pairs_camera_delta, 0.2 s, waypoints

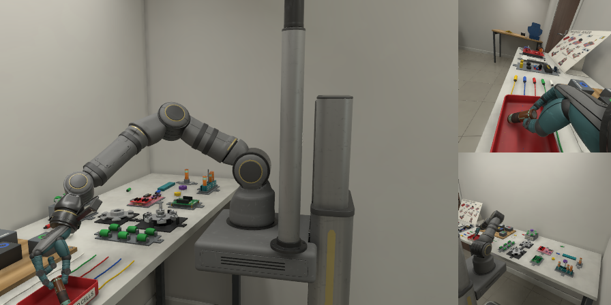R -348 262 778, 37 91 -21, -70 12 -70, 6, tips 13 26 104, 13 52 105, 6 38 52. Base. Camera 436, 0 -99 -16

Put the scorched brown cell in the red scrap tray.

position x=-8 y=+14 z=+11 rotation rx=+5.1 ry=-0.8 rz=+4.9 grip=-6 thumb thumb_x=+0 thumb_y=+7 thumb_z=-2 index index_x=+1 index_y=-7 index_z=-2 middle middle_x=+0 middle_y=+0 middle_z=+0
